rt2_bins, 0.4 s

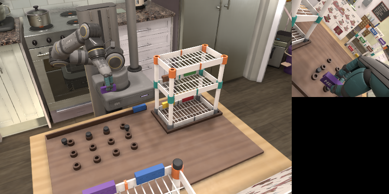R 375 -125 178, 0 -1 -100, 100 -2 0, 7, tips 12 28 105, 20 47 106, 6 48 105. Base. Camera 1136 -308 663, -75 33 -57, 43 90 -3

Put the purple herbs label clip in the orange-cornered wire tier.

0 132 183 178 128 128 128 255 128 128 128 128 128 128 128 128 128 128 128 128
